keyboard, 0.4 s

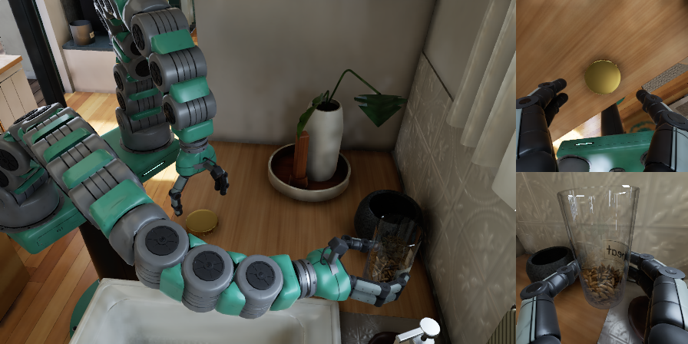R 223 533 426, 94 14 31, 31 0 -95, 62, tips 0 -39 145, 12 40 147, -12 40 146. L -130 604 669, 0 100 0, -74 0 -67, 100, tips 0 59 145, 12 -58 147, -12 -58 147. Camera 1600, 0 62 79, 100 -1 0

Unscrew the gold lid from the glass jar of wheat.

R> d4 f1 w5 k3 x15 L> r16
